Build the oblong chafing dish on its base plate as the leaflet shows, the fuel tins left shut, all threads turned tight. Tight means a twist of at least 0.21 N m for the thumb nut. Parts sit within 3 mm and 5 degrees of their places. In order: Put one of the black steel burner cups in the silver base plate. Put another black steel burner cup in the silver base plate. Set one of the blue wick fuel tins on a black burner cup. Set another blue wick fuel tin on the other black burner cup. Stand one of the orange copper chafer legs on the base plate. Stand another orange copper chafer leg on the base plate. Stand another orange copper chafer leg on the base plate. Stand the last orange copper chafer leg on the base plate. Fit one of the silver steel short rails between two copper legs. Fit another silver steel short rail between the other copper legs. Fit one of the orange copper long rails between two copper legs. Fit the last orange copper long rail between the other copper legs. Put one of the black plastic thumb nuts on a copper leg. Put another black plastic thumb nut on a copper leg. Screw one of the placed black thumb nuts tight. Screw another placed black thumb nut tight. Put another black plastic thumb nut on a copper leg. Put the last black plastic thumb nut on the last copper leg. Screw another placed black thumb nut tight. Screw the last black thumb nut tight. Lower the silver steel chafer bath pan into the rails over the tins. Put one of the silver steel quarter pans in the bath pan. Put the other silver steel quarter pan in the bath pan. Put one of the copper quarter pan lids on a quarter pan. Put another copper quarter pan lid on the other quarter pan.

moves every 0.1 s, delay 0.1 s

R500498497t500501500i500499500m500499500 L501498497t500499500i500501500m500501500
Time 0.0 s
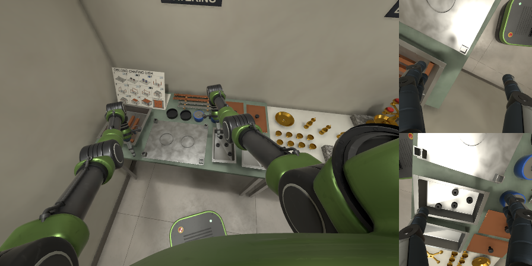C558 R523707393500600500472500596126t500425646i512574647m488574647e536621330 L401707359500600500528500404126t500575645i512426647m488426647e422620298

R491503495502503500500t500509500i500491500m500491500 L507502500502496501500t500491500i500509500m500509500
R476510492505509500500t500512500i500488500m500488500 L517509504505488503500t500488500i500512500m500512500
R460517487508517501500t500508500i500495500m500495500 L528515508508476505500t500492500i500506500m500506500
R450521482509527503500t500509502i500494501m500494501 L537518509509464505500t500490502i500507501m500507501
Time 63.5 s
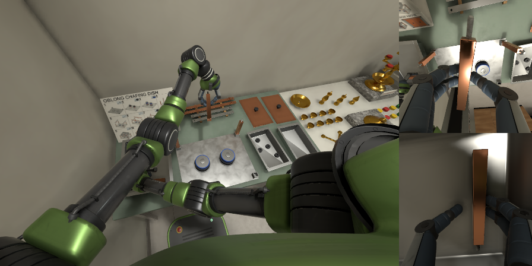C558 R429727315511599502518500402037t500487646i512539647m488542647e503642273 L510647387500599488600500504014t500514644i512484646m488483646e469603310

Rt500513494i500492499m500486499
Rt500521489i500485497m500478497
Rt500522488i500481496m500478496
Rt500517491i500482496m500482496
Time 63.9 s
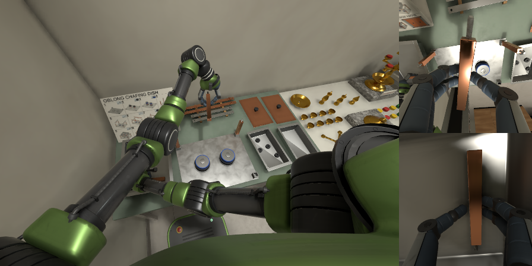C558 R429727315511599502518500402014t500499640i512531646m488531646e503642273 L510647387500599488600500504014t500514644i512484646m488483646e469603310

Ri500482496
Rt500515493i500482495m500482496
hold
hold
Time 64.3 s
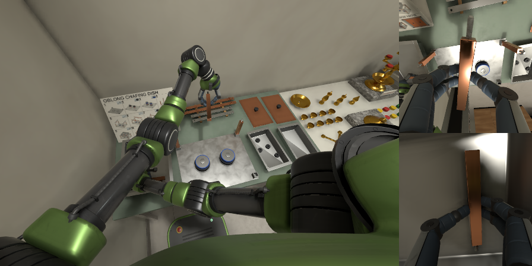C558 R429727315511599502518500402014t500500641i512531646m488531646e503642273 L510647387500599488600500504014t500514644i512484646m488483646e469603310

hold
hold
R501497499
R501483499
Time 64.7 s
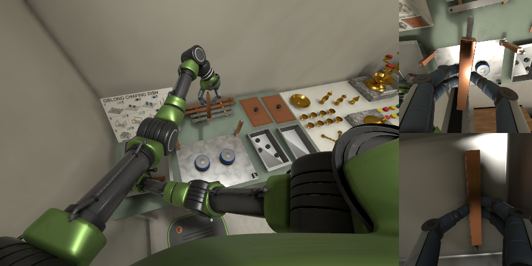C558 R429726315511599502518500402014t500500641i512531646m488531646e504642273 L510647387500599488600500504014t500514644i512484646m488483646e469603310

R501466499
R500453499
R500449499
R501462499
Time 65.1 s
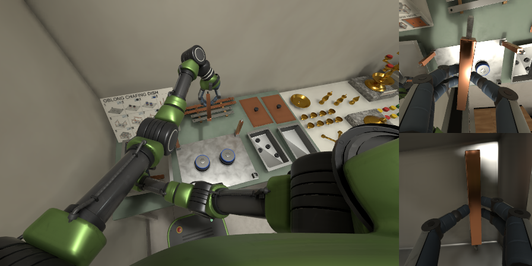C558 R429712315511599503518501402014t500500641i512531646m488531646e507644272 L510647387500599488600500504014t500514644i512484646m488483646e469603310

R500478499
hold
R500497499
hold
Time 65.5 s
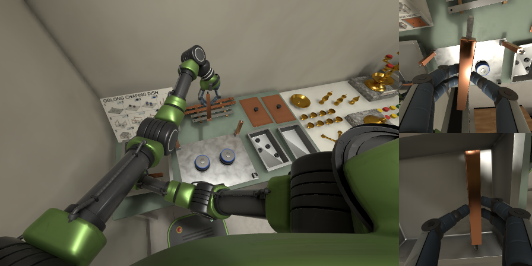C558 R429709315511599502518500402014t500500641i512531646m488531646e508645272 L510647387500599488600500504014t500514644i512484646m488483646e469603310

hold
R508487507501505501500
R518476515503511504500
R535469527507520510500
R550468534510528516500
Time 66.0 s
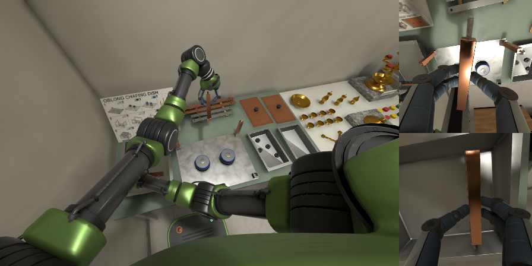C558 R433704319507600504508504400014t500500641i512531646m488531646e513647272 L510647387501599488600500504014t500514644i512484646m488483646e470603310

R562474538512532523500
R567480538514533528500
R563486534513528527500
R554489528512522522500
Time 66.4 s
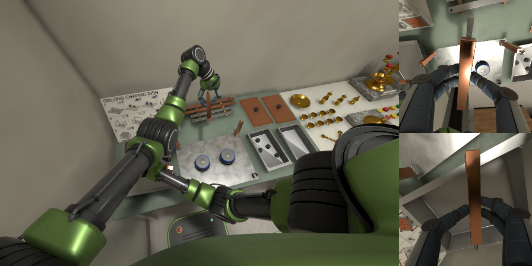C558 R452697332483597519471513405014t500500641i512531646m488531646e534654267 L510647387500599488600500504014t500514644i512484646m488483646e469603310

R535493518508513514500
R518496509
hold
Lt500479491i500522490m500522490
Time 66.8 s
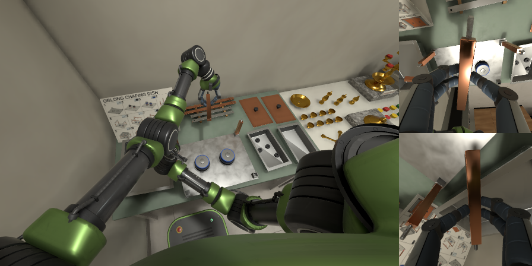C558 R460695338474593527458514410014t500500641i512531646m488531646e542656264 L510647387500599488600500504014t500514644i512484646m488483646e469603310

hold
R500499498 L500498498
B498499500
B491494500
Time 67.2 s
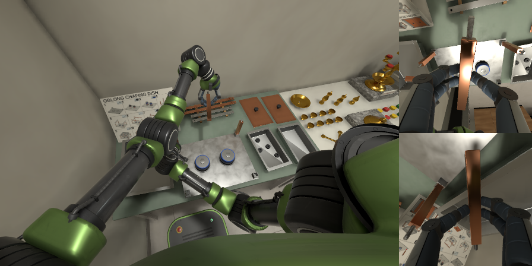C558 R461695338474593527458515410014t500500641i512531646m488531646e543656264 L510647387500599488600500504014t500515645i512484646m488484646e469603310

B480488500
B470482500
B461477500
B454473500
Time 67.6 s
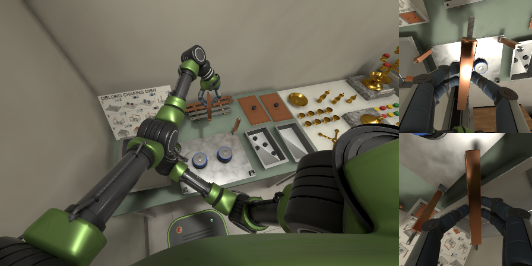C558 R462695336474593527458515410014t500500641i512531646m488531646e547656260 L511647386501599488600500504014t500515645i512484646m488484646e473604306

B449470500
B446468500
B445467500
B446468500
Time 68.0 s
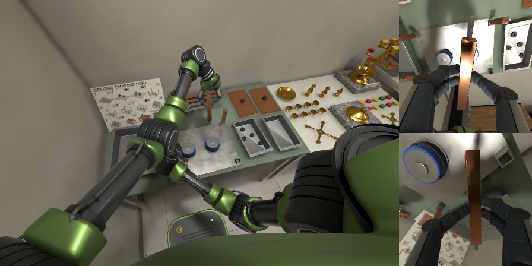C558 R461695338474593527458515410014t500500641i512531646m488531646e545656262 L510647387500599488600500504014t500515645i512484646m488484646e472603308

B449469500
B453472500
B459476500
B467481500
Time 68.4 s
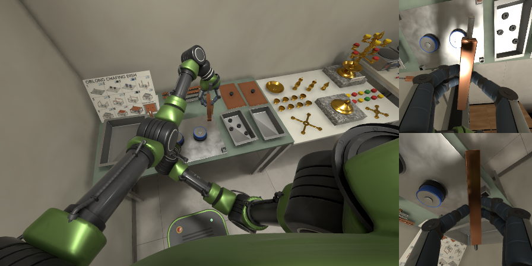C558 R460695338474592527458515410014t500500641i512531646m488531646e543656263 L510647387500599488600500504014t500515645i512484646m488484646e470603309

B477486500
B487492500
hold
hold
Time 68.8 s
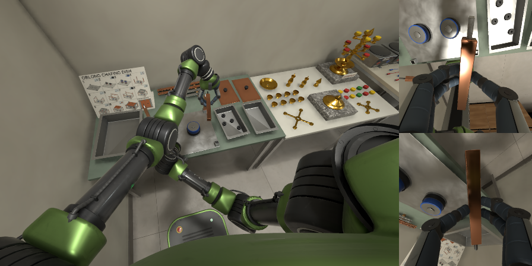C558 R460695339474592528458515410014t500500641i512531646m488531646e541656266 L509646388500599489600500504014t500515645i512484646m488484646e467603312

hold
R500498498500501500500
hold
hold
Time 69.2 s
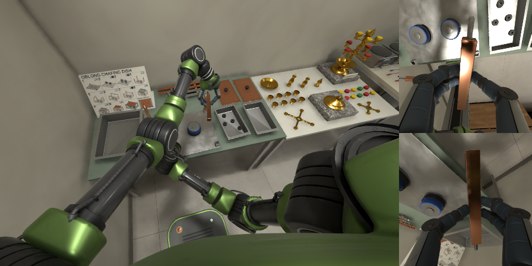C558 R461695337474593527458515411014t500500641i512531646m488531646e543656264 L511647387501599488600500504014t500515645i512484646m488484646e470603309

hold
hold
hold
R499500500
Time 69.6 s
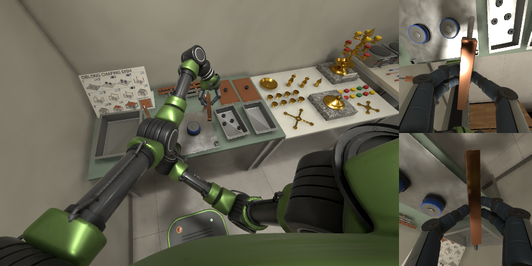C558 R461695338474593528458515411014t500500641i512531646m488531646e542656264 L510647387500599488600500504014t500515645i512484646m488484646e469603310

hold
hold
hold
R518503499502502502500 L491504494503500500500t500477489i500520491m500520490
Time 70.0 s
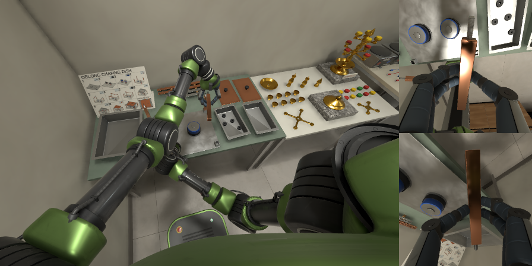C558 R461695338474593528458515411014t500500641i512531646m488531646e543656264 L510647387500599488600500504014t500515645i512484646m488484646e469603310

R538509500504503504500 L481510490506499500500
R562515501507506508500 L469517483512499500500
R577518503510508513500 L462522478519498501500
R588518504515510520500 L453527472526498501500
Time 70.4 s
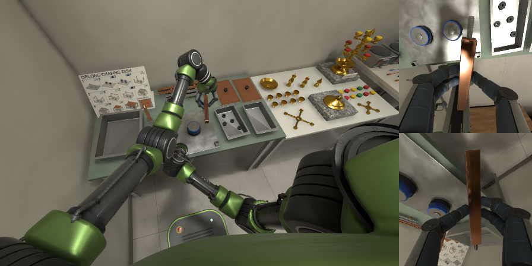C558 R474698339470590533453516413014t500500641i512531646m488531646e557656255 L504650384500600497600500504014t500515645i512484646m488484646e465619301

R591514505518512526500 L447531467532498502500
R586507506521514530500 L442533464536497502500
R576500508522516532500 L439533462538497503500
R560493510522517530500 L438533463538496503500
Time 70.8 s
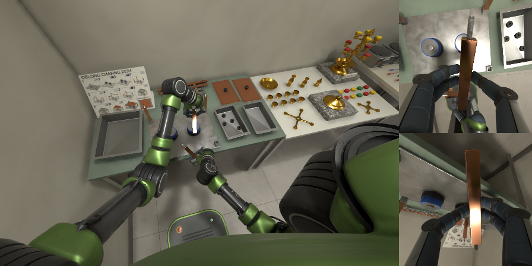C558 R501702344453570554437516424014t500500641i512531646m488531646e572650233 L487661375498595532600500507014t500515645i512484646m488484646e454645274

R547489513521517528500 L439532464536495504500
R536485518521519525500 L438534463536494504500
R530483524522520523500 L436536461537493505500
R525483529521520518500 L437537460538491505500
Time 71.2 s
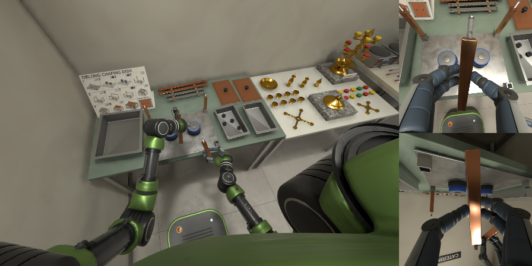C558 R518698351450535579417507444014t500500641i512531646m488531646e570649226 L466674364490570571599500513014t500515645i512484646m488484646e447656239

R521485531519518514500 L440535461537490506500
R517490529514515510500 L446531465533489506500
R515495526510511507500 L453527470528490506500
R515500524506509504500 L459523474523491506500
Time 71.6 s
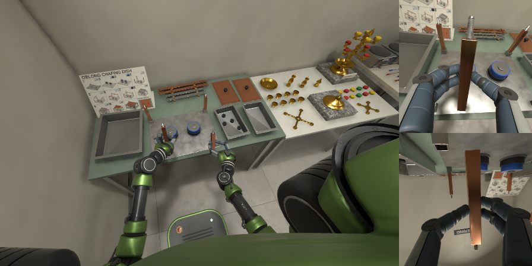C558 R524694361460516590409504459014t500500641i512531646m488531646e566652233 L450683354480542589598499522014t500515645i512484646m488484645e447655213

R515503523504507503500 L463521477520492506500
R516507524503505503500 L464521478517493506500
R517509523502503503500 L465520479515494505500
R513507517 L474513484
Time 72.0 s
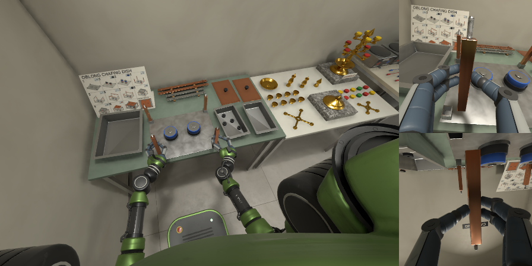C558 R529695370466509594406502466014t500500641i512531646m488531646e560654239 L436691345470519594595500530014t500515645i512484646m488484645e450654207

R508504509 L485506490506498502500
hold
hold
hold
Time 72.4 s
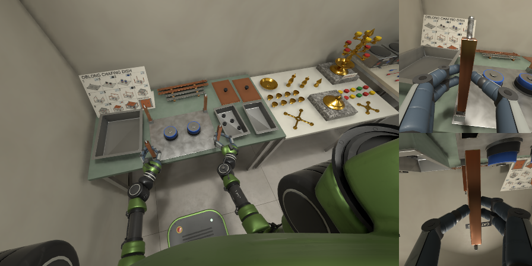C558 R531697372467509594406501467014t500500641i512531646m488531646e559654240 L432692343468513594595500532014t500515645i512484646m488484645e451654206

hold
R501506498500501500500 L500508500501503500500
R501512497499502499500 L499515500502506500500
R501515497 L498517500502506500500
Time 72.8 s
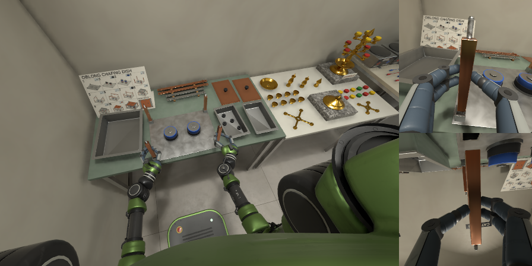C558 R532698372468509594405501468014t500500641i512531646m488531646e559654241 L432694343471512595596500529014t500515645i512484646m488484645e451654208

R500513498 L498514499
R500510499 L499510499m500519492
R500509499 L500509499
hold
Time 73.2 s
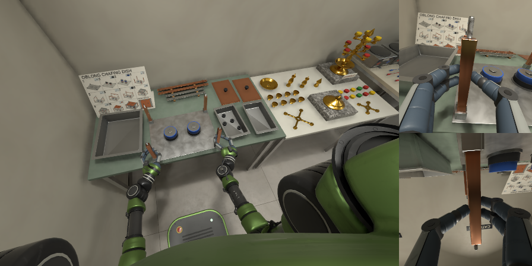C558 R532703372469510594405502468014t500500641i512531646m488531646e558655243 L432699343474511596597500526014t500515645i512484646m488484645e452655211

hold
hold
R501500499
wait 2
R500499499
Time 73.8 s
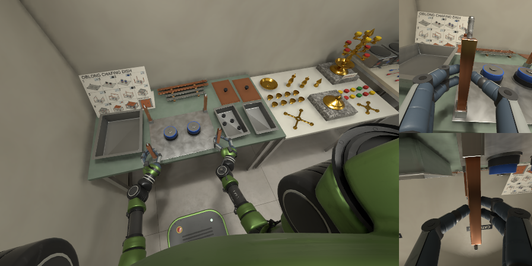C558 R532704372469510594405502468014t500500641i512531646m488531646e558655243 L432700343474512596596500526014t500515645i512484646m488484646e451655211

hold
L501500500
hold
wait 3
R500504499 L500505499
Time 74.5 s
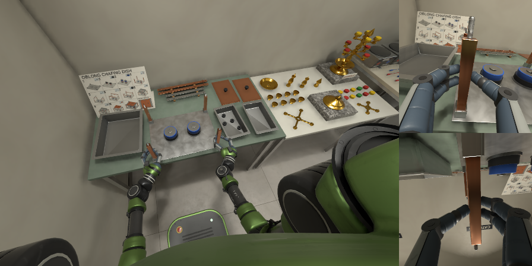C558 R532704372469510594405502468014t500500641i512531646m488531646e558655243 L432700343474512596596500526014t500515645i512484646m488484646e451655211

R500509499 L500510499
R500513499 L500513499
R500512499 L500512499
R501510499 L500510499
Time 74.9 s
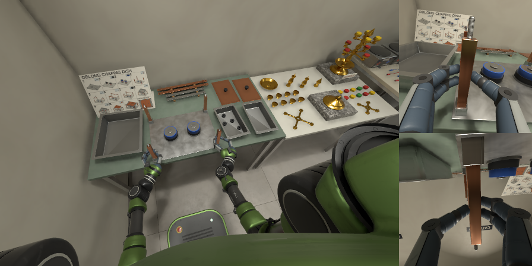C558 R532708372469510594405502468014t500500641i512531646m488531646e558655245 L432704343474512596596500526014t500515645i512484646m488484646e451655213

R501507499 L501507499
R501504499 L501504499
hold
hold
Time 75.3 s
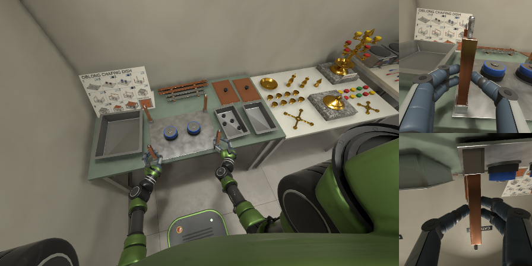C558 R532709372469510594405502468014t500500641i512531646m488531646e557655246 L432705344474511596596500526014t500515645i512484646m488484646e450655214

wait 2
Rt500508496i500491499m500491498 Lt500488495i500510496m500510496
Rt500499500i500499500m500499500 Lt500501500i500501500m500501500
Rt500499500i500501500m500501500 Lt500502500i500499500m500499500
Rt500497500i500502500m500502500 Lt500503500i500498500m500498500
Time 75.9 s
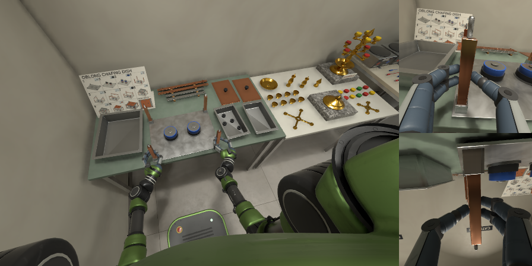C558 R532709372469510594405501468017t500498642i512532647m488532647e557655246 L432705344474511596596500526017t500517645i512483646m488483646e450655214

Rt500497500i500504500m500504500 L500501500t500503500i500496500m500497500
Rt500486502i500508500m500508500 Lt500506500i500494500m500494500
Rt500469503i500515500m500515500 Lt500506500m500494500
Rt500470503i500510500m500510500 Li500497500
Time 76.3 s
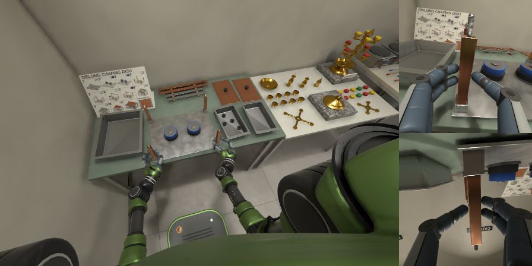C558 R532709372469510594405502468038t500485644i512540647m488540647e557655246 L432706344474511596596500526028t500522645i512478646m488478646e450655214

Ri500504500m500504500 Lm500499500
Ri500497500m500497500
R502497491t500496500i500495500m500495500 L503496491
R507492477i500494500m500493500 L507490476
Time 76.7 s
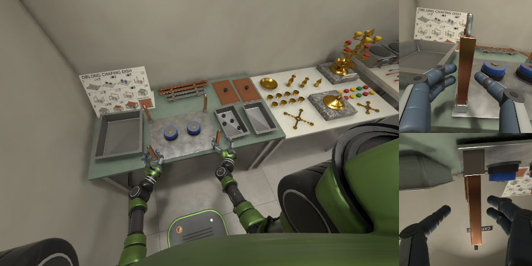C558 R532709372469510594405502468062t500464645i512544647m488543647e557655246 L432706344474511596596500526031t500524645i512477646m488476646e451655214

R509489471i500494500m500494500 L509488470
R507490477 L507490476
R504494487i500497500
hold
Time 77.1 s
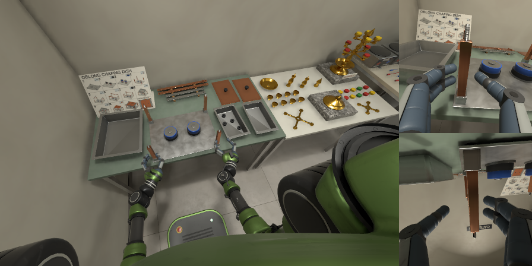C558 R534706365469510594405502468057t500463645i512538647m488537647e560654239 L435703336474512596597500526031t500524645i512477646m488476646e453653206

hold
hold
R500500500
hold
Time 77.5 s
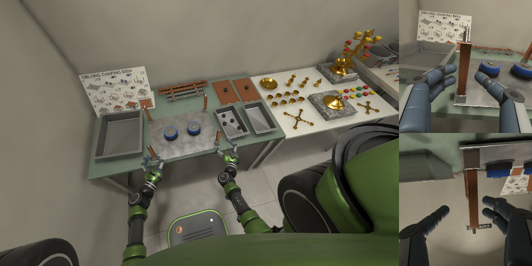C558 R534706364469510594405502468057t500463645i512537647m488537647e560654238 L435702336474512596596500526031t500524645i512477646m488476646e453653205

R508499498501502505500t500508500i500491500m500492500 L503496497
R521498496504507514500t500512500i500488500m500488500 L507490494
R534497495507513526500t500508500i500492500m500492500 L511485491
R540497494511518537500t500507499i500494499m500494499 L514481489500499501500
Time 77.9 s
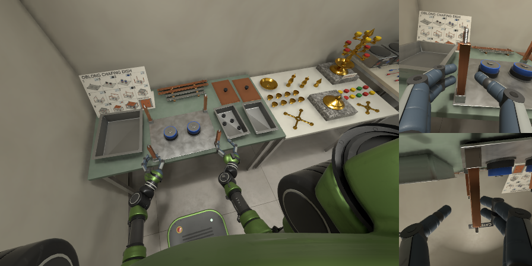C558 R538706364472506596404494472041t500471645i512529647m488529647e559654237 L436701335474512596596500526031t500524645i512477646m488476646e453653203

R540497495514521544500t500503500i500496500m500497500 L514480489
R537497497516524547500t500507499i500494499m500494499 L513481490500498501500
R535497499517525547500t500515495i500488497m500487497 L511482492500498500500
R532497501518526547500t500503499i500497499m500497499 L511483493500498500500
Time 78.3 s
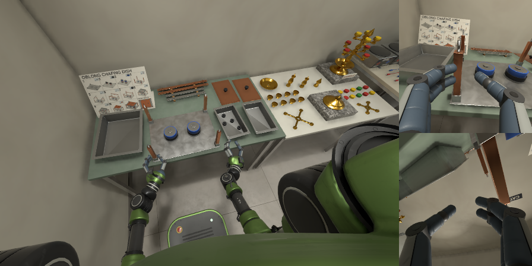C558 R553704363502482598417446492025t500480644i512521646m488522646e558654240 L441694332472512595596501528031t500524645i512477646m488476646e451650197

R530497504518527546500t500495502i500503501m500502501 L510483494500498500500
R529497505519527546500t500491503m500506502 L510483494499498500500
R527496508520528545500i500504501 L509482495
R527495510521529544500 L508481496500498501500
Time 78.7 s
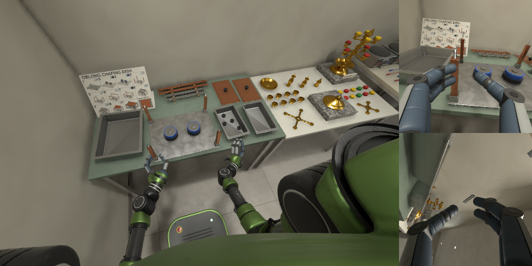C558 R562703364538474589448415497030t500476645i512523646m488523646e557656247 L444689330470512595595501530031t500524645i512477646m488476646e448649192

R526495513521530543500 L508481498
R526495515521531543500 L508481500
R526494518521532542500 L507481502500500500500
R525493521521532541500 L506480504500501500500
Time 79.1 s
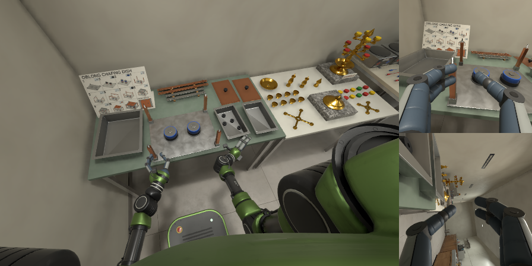C558 R572702368575485564492401486032t500475645i512524646m488524647e553656257 L446683330469512594595502531031t500524645i512477646m488476646e445648190

R524493523522533540500 L505480506500502500500
R523493524522534540500 L504480508500503500500
R522493525522534539500 L503480511500503500500
R521493525522535539500 L503482513500504500500
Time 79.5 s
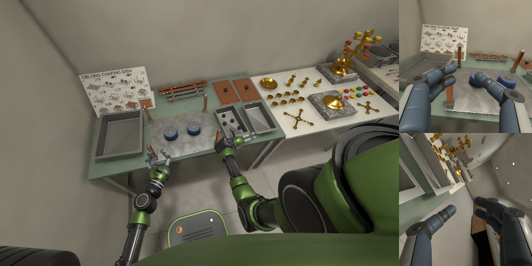C558 R581700376594518527529415456032t500475645i512524646m488524647e550656270 L448676332471512595596502529031t500524645i512477646m488476646e445648191

R520494525522535538500 L503482515500504500500
R519494524522535538500 L502483517500505500500
R519494522522535538500 L501483518501505500500
R519494521522535539500 L501484519501505499500
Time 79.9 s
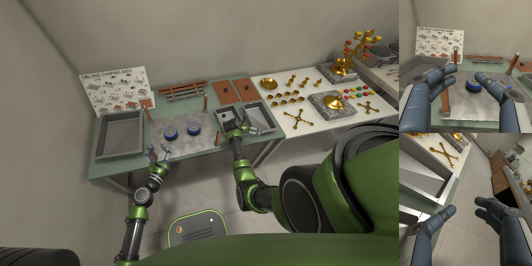C558 R586700382586550502537440429032t500475645i512524646m488524647e551653284 L449671337475512596597502525031t500524645i512477646m488476646e447650195

R519494520522535539500 L501485520501505499500
R519494519521535539500 L501485522501505499500
R519495518520534540500 L501485524501505500500
R520496518520534540500 L501484527501505500500
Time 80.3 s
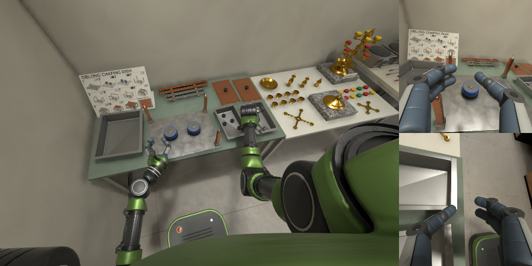C558 R591699389554584489522474406032t500475645i512524646m488524647e557650293 L449667344481511597598501519031t500524645i512477646m488476646e448652201

R521497517519531539500 L501484530500505500500
R522498517517528535500 L501483533
R518498514513520527500 L500485528500503500500
R512498508508512517500 L500490518
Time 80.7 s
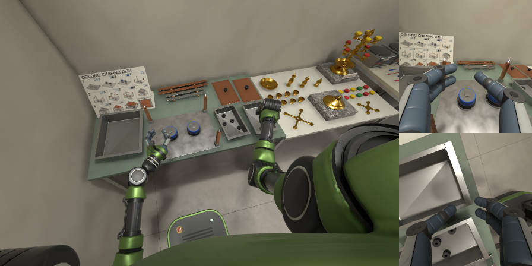C558 R597700395510599496494496400032t500475645i512524646m488524647e565647298 L449661354486511598599501514031t500524645i512477646m488476646e447655212

R505498503
hold
hold
hold
